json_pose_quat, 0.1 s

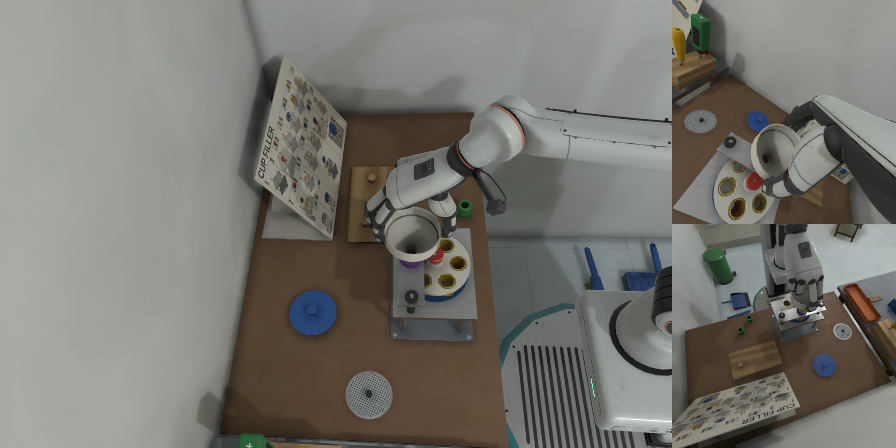R 574 -99 299, 0 2 -100, 100 1 0, 105, tips 22 4 177, 34 131 179, 8 131 178, -14 60 80, -31 59 72. Base. Camera 596 445 1173, 13 -53 -84, -99 -8 -10
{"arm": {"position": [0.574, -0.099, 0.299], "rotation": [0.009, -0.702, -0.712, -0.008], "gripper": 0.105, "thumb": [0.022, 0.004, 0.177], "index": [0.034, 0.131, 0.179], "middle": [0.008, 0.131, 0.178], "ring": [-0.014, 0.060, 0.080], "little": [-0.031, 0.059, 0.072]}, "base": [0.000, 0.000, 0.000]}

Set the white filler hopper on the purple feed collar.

{"arm": {"position": [0.574, -0.099, 0.294], "gripper": 0.091, "thumb": [0.022, 0.018, 0.178], "index": [0.033, 0.125, 0.179], "middle": [0.009, 0.123, 0.178], "ring": [-0.014, 0.060, 0.079], "little": [-0.030, 0.059, 0.072]}}
